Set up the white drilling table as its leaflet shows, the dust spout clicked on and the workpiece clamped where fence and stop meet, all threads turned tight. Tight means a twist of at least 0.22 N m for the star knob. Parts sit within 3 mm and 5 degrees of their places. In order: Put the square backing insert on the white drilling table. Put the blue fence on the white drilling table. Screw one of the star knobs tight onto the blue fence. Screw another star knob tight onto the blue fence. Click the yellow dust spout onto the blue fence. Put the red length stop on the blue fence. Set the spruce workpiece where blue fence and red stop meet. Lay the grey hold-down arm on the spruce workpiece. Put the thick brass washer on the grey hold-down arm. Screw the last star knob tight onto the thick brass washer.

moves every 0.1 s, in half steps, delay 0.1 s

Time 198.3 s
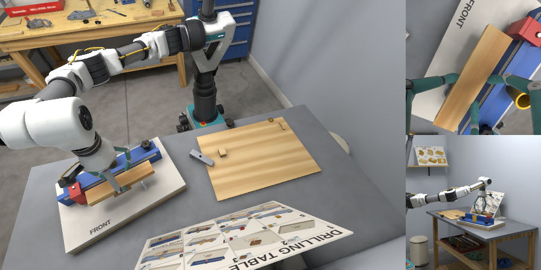C553 R436637315496600508447491584053t500464699i526517698m474518698e409589390

R501552504m502495500e490522503
R501548504e492518502
R501540504
R501526504
R501516504
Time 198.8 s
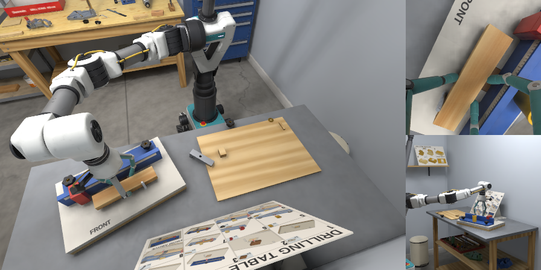C553 R436647315496600508447491584053t500464699i526517698m474517699e406592391

hold
hold
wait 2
R501498504
R501502504
R501508504
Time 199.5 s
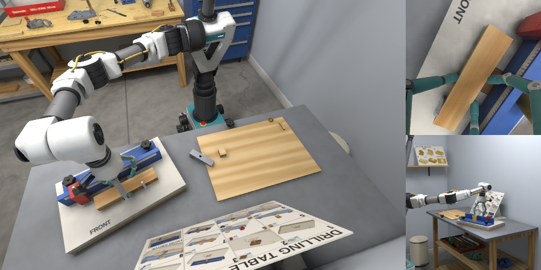C553 R436648315496600508447491584053t500464699i526517698m474517699e406593391

R503510503
R503508503
R501496504
hold
hold
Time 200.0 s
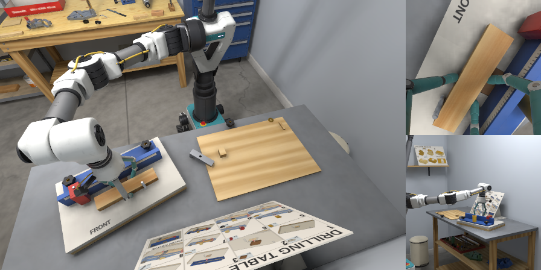C553 R436650315496600508447491584052t500464699i526517698m475517699e406593391

hold
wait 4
R502496501m501496499
Rt500504499i501498500m499498499
R502496501t500501500i505500501m495500500
Rt500498500i507502501m493502501
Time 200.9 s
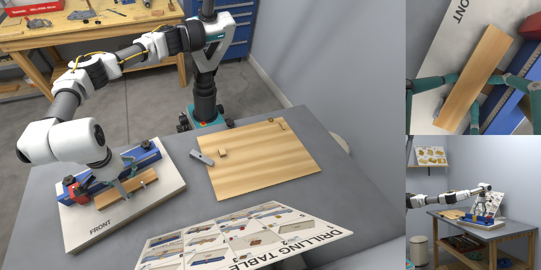C553 R436649315496600508447491584053t500464699i526518698m474518699e406593391

Rt500498500i507501501m493501501
Rt500498500i505501500m495501500
Ri502500500m498500500
hold
R503490503i499500500m501500500
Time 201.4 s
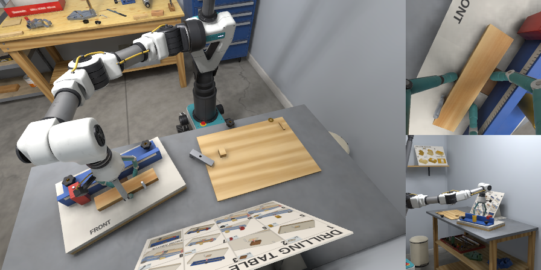C553 R436649315496600508447491584065t500461699i534519699m466519699e406593391

R503478503
R513462500498498501500
R529450498498494499500
R551454496495488497500t500494500i505503500m495503500
R571468492494482495500t500489500i510506500m490506500
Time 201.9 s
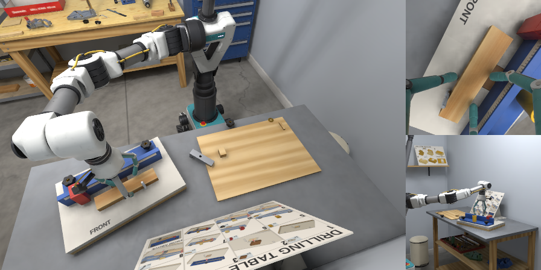C553 R439644314496600507445492583065t500461699i534520699m466520699e407591390

R585488490492478494500t500485500i514508500m486508500
R588502489492478494500t500485500i514508500m486508500
R578518490492480494500
R562532492493484496500
R539538499495488497500
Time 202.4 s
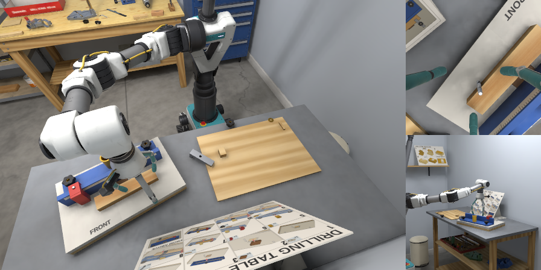C553 R455643311499600502433498575106t500440699i552530699m448530700e413591387

R519534507497494497500
R501522516
R490510524
R485502527
R483498528
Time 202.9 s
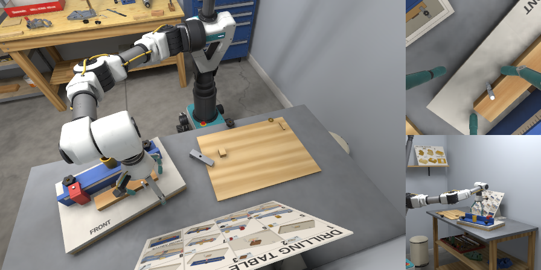C553 R458649313500600500431500572107t500440699i552530699m448530700e411594387

R486496529
R485496527
R487496520
R487498512
R488498503
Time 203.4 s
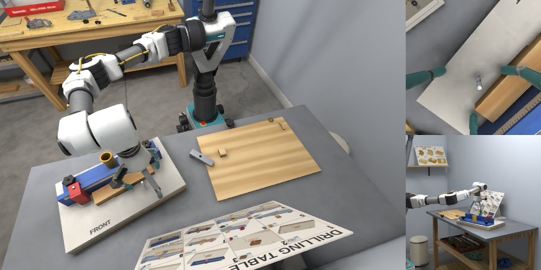C553 R455649317501600500431501572107t500440699i552530699m448530700e406595391

R487498500
R486496496
R484496494
R483496492i500502500
R486496494i500503500
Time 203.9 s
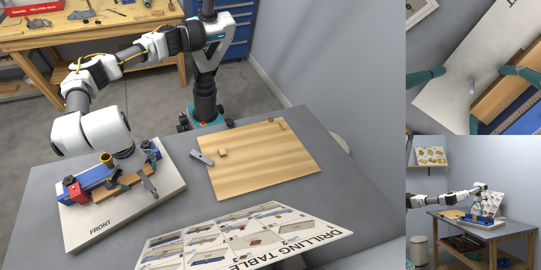C553 R451649316501600500431500572107t500440699i552529699m447530700e405595391

R488498495
hold
Ri501504500m501500500
hold
R503496503
R507494504i501504500
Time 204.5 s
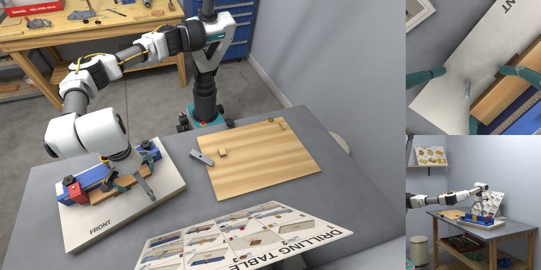C553 R450649315501600500431500572107t500440699i552529700m447530699e405595391

R513490502i501505500m502500500
R515482500m501500500
R514476498
R508474498i500501500
R504480499i500498500
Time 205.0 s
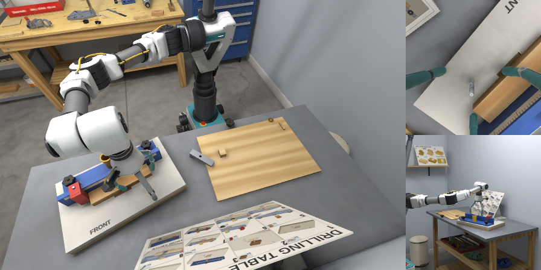C553 R452647315501600500431500572109t500440699i552534700m448530699e407594390

Ri500497500
hold
hold
hold
R504484505t500506500i495497500m505497500
R504472507498498501500t500511500i491494500m510494500
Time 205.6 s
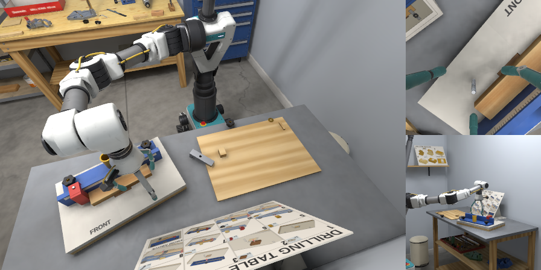C553 R452645314501600500431500572107t500440699i553531700m448530699e408593390

R513452515492492502500t500512500i490494500m510494500e497480505
R522440525488482501500t500512500i490494500m510494500
R536442537480470504500t500512500i490494500m510494500
R546452549476458505500t500512500i490494500m510494500
R554470557475448507500t500505500i490494500m510494500
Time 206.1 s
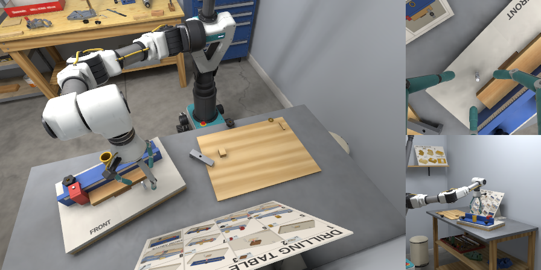C553 R456636318500600492423505563068t500461699i536521700m465521699e404589393

R562482563479442506500t500505500i496498500m504497500
R570492567486436508500t500504500i496498500m503498500
R575496570493434510500t500505499i495497499m505497499
R575498570500432513500t500501500i498499500m502499500
R574498568504432513500i499500500
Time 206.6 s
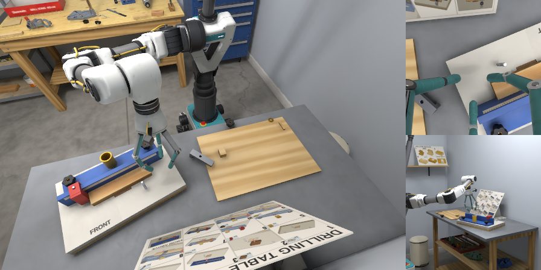C553 R468633328500598480404506528050t500469699i528516699m473516699e401590395

R571504565508434514500e526492482
R569512559515436514500e535488477
R563524552521438515500e545494470
R560534547527442515500
R554542541532446516500
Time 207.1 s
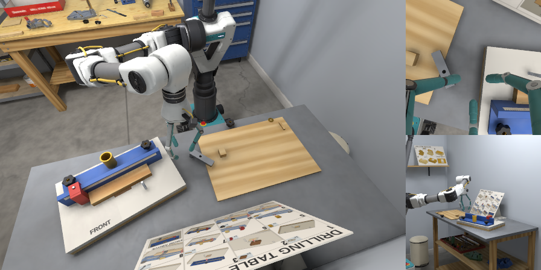C553 R483636342498599488403495477049t500468699i527516699m473515699e410588389

R548542536531454514500
R538534531526466511500
R527524521519478509500e538502481
R515512514e522498489
R507504508505494503500e508494498
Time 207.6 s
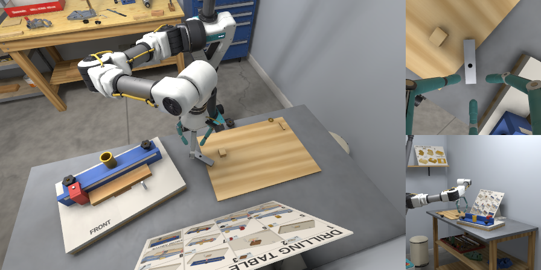C553 R491644349490599504413494451049t500468699i527516699m473515699e419589384

hold
hold
hold
hold
R501502502
R501506502
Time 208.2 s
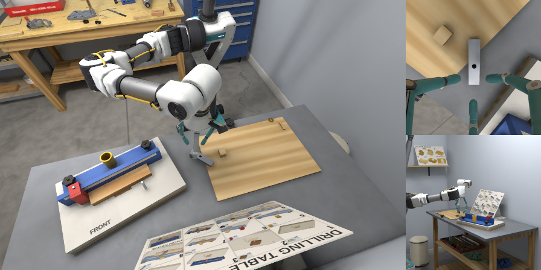C553 R492644350489599506414494449049t500468699i527516699m473515699e420588383

R501516502
R499526502
R497536503502500499500
R497540503
R497538503
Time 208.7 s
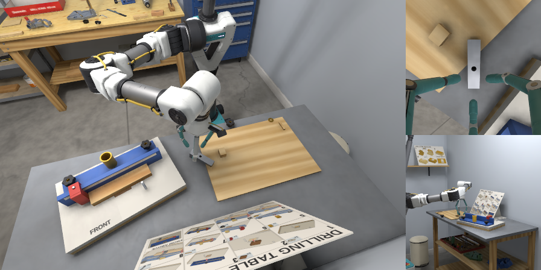C553 R491650350489599507414494449049t500468699i527516699m473515699e419590383

R497532505
R497522505
R499512504
R501506502
hold
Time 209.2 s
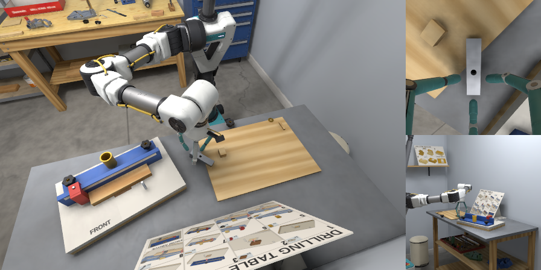C553 R490655350489599507414494449049t500468699i527516699m473515699e418593384

hold
Rt500503500i498498500m502499500
Rt500508500i493496500m507496500
Rt500512500i490494500m510494500
Rt500512500i490494500m510494500
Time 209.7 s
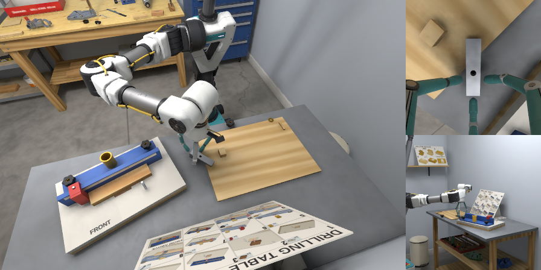C553 R490656350489599507414494449034t500477699i520512699m480511700e418593384

Rt500501500i499499500m502499500
Rt500504498i494496497m507496497
Rt500510496i487492495m513492495
Rt500514495i483490493m517490493
Ri484490494m514492495
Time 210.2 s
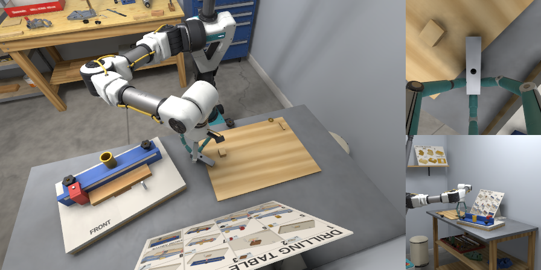C553 R491656350489599507414494449020t500482698i515510698m488507698e418593384

Ri485488494m510494496
hold
Ri486487494
hold
Rt500509498i490488496m507497498
Ri491488496m506497498
R501492502500502500500
R499482502498504499500i490488496
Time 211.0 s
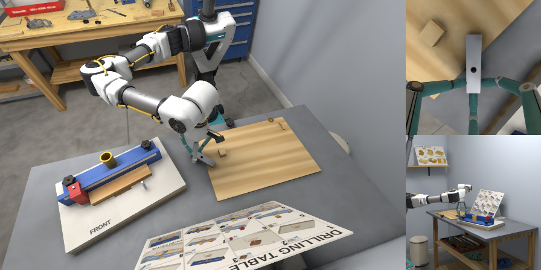C553 R490656350489599507414494449020t500482698i515510698m488507698e418593384

R496468499493512498500
R490454495489524497500
R486448489484540494500i490488495m504497499
R483448486479556494500t500511496i488487494m505497498
R483452486479566492500t500513496i486486494m507496498
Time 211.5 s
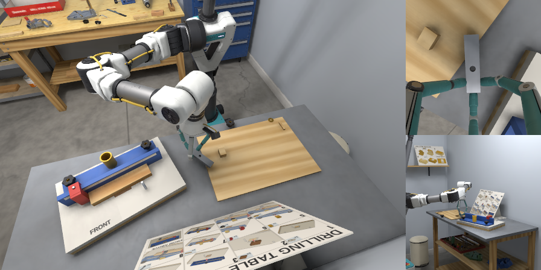C553 R489648348493600501405494468020t500481698i516509699m489507697e415590386

R483456486479570492500t500515495i484485492m509494496
R483458486480570489500i483484492m510494496e469488522
R483460486480570487500m509494497
R483458486482570487500i483483492m508494497
R483460486483572486500
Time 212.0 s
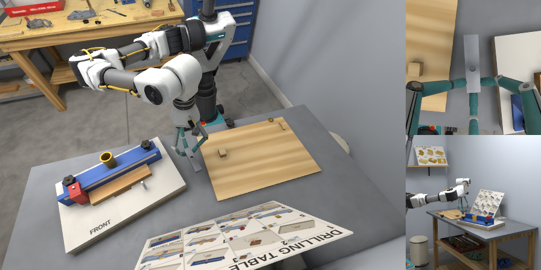C553 R485640343498599488402500519019t500482698i516508699m490506697e409588390

R485458484485572486500
R485458484487574485500
R485458484491574484500t501516495m507495498
R482460482494576485500e490490509
R481464478496576485500e492488509
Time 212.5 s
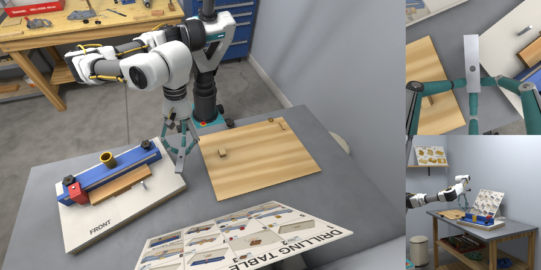C553 R482632339501598481426513566019t500482698i516508699m490506698e406586392

R479472477497576484500
R478480473497574484500
R475488470497574484500
R472492469497574484500t501515495i482482491m506495498
R472496467497574484500
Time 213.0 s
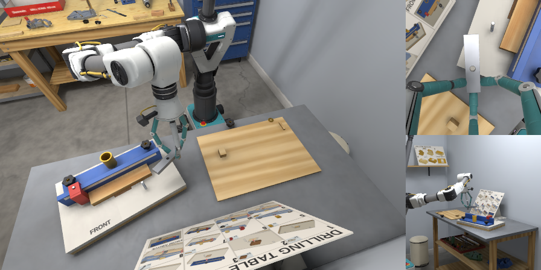C553 R477628332501598479472521594019t500482698i516508699m489506698e405585394

R472498467497574484500
R471498465497576484500
R471496465499576484500t501515495i483482491m505496498
R471496465499576484500e500498500
R471496465502576485500
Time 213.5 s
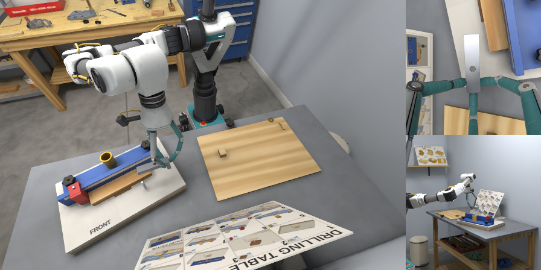C553 R470628324501598478528521594020t500482698i516508698m489506698e404586394

R471496465504576486500
R473496464509574487500
R472496462511574488500
R472496462512574490500
R473496464514576490500t501515495m504496498
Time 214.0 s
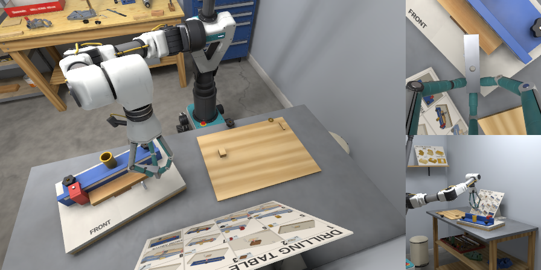C553 R464628316500599484574511566020t500482698i516508698m489506698e408585391

R473500464514576492500
R473506464515576494500
R473516466515570496500
R476528469513560496500
R481532476510546499500
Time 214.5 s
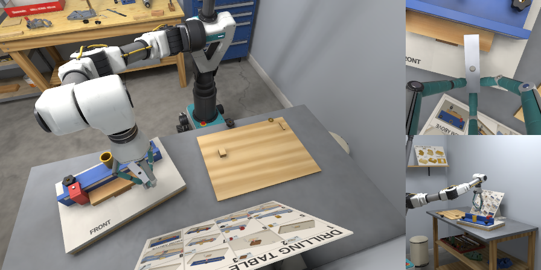C553 R458631309500600496598501521020t500482698i516508698m489506698e415585387

R487530485508530500500
R493520492504516501500
R498510499
hold
hold
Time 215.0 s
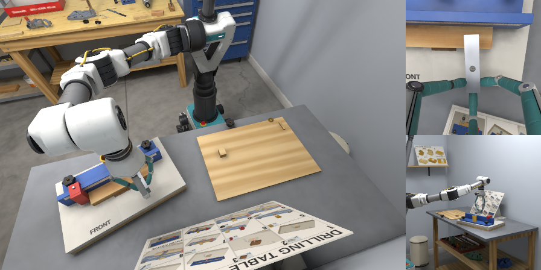C553 R456636307500600500600500507020t500482698i516508698m489506698e417586385

R501496504500500500500
hold
hold
R502498501502504501500
R504502499507506504500t501515495m503496499
R504504499510508505500
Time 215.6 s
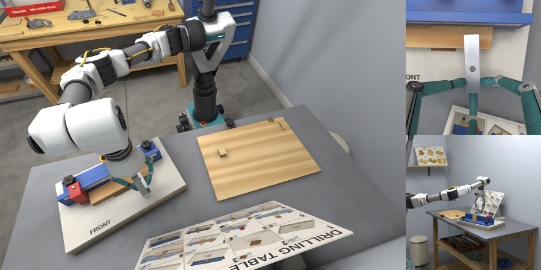C553 R456636307500600500600500507020t500482698i516508698m489506698e418586385

R505506496512508507500
R504506499510508507500
R502508501
R502510501503504503500
R501512504
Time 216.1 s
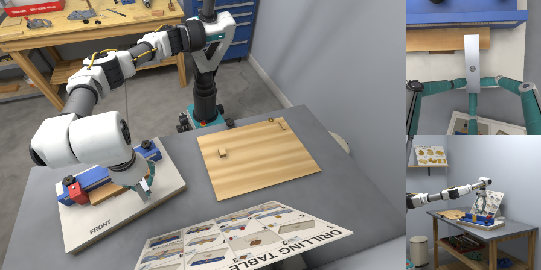C553 R457638306496600508600504502020t500482698i516508698m488506698e425586382

R501512504
R501512504
R501510504
R501510504
R501512504
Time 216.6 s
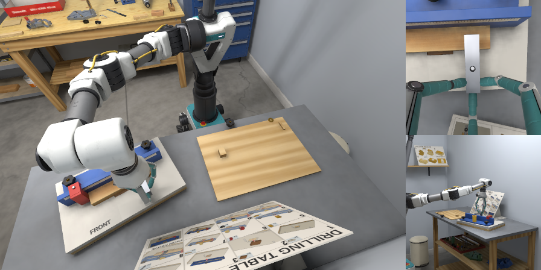C553 R456641306496600508600504501020t500482698i516508698m488506698e425587382

R501512504
R501512504
R501510504
R501510504
R501510504
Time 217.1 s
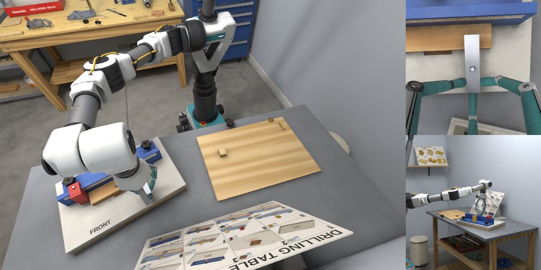C553 R456644306496600508600504501020t500482698i516508698m488506698e424589382

R501512504
R501512504
R501510504
hold
Rt501515495i484483492m504498499
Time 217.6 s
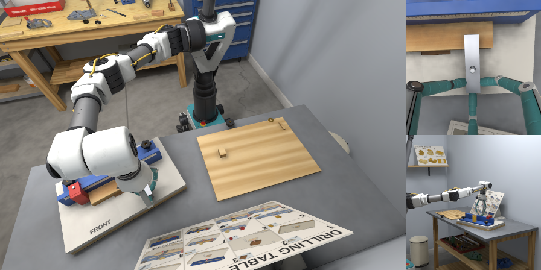C553 R456647306496600508600504501020t500481698i516508698m488505698e423590382

R501496502
hold
hold
R501498504
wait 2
Rt501510497i490488495m503499499
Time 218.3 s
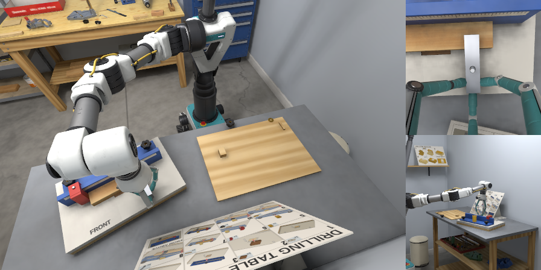C553 R456647306496600508600504501023t500480698i517510698m487506698e423590382

Rt500502499i498497499m501500500
Rt500499500i501500500m499500500
Rt500499500i501500500m498501500
Rt500498500i501501500m498501500
Rt500498500i502501500m498501500
Rt500493500i506503500m492505500
Rt500493501i506503501m491506501
Rt500496501i504503501m492505501
Rm496503501
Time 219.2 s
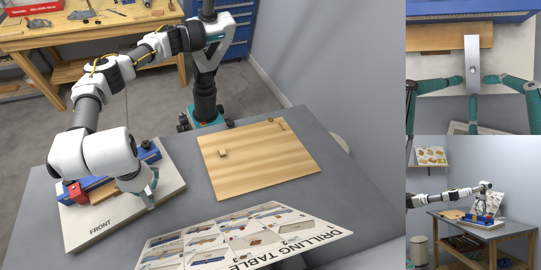C553 R456647306496600508600504501041t500472699i524513699m477512699e423590382

Ri501501500
hold
hold
R501496504
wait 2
R501488504
R501478504
R503464503
R503456503
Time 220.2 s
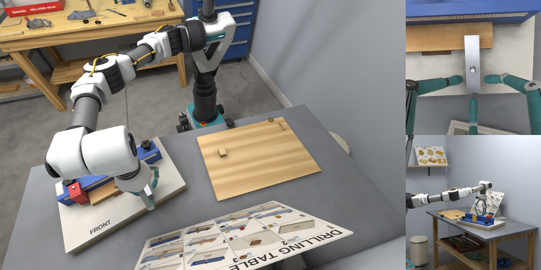C553 R456646307496600508600504501043t500472699i524514699m476514699e423590382

R503458503
R501464504
hold
R501488504
hold
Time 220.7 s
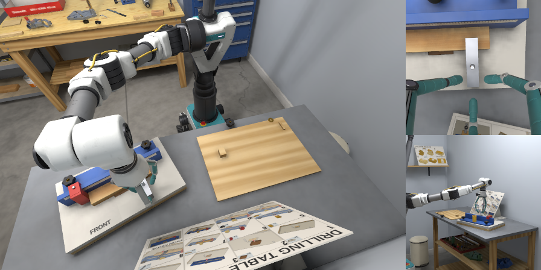C553 R457639306496600508600504501043t500472699i524514699m476514699e425586382

hold
R501496504
hold
Rt500496501i503502501m497502501
Rt500480504i517510504m482510504
Rt500456504i538522504m462522504
Rt500450500i548528499m451528499
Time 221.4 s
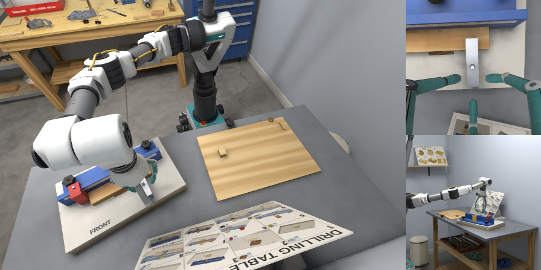C553 R457638306496600508600504501072t500457703i537521703m463521703e425586382

Rt500457496i539522496m461523496
hold
Ri507504498m494504498
hold
hold
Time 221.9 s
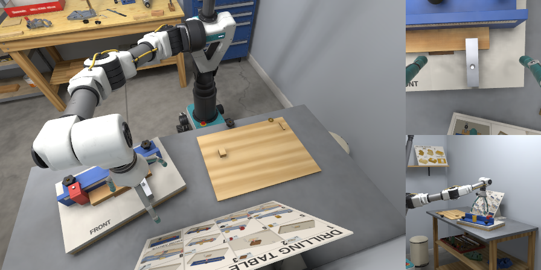C553 R457638306496600508600504501175t500404700i583548700m417548700e425586382

R510488512496498499500t500505500i495497500m504497500
R521478523491496498500t500511500i490494500m509495500
R543466542480490497500t500511500i490494500m510494500
R568462561474486495500t500510499i491495499m509495499
R591470582467478495500t500510500i491495500m509495500
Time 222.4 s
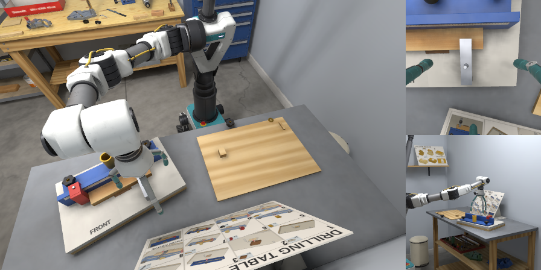C553 R462634311496600499600504505151t500418700i571541700m429541700e418586385

R607478596463472494500t500511500i490494500m510494500
R616488604462468492500t500512500i490494500m510494500
R619494607464468490500t500511500i490494500m510494500e457508525
R621498606470468490500t500511500i490494500m510494500
R620498603477468492500t500511500i490494500m510494500
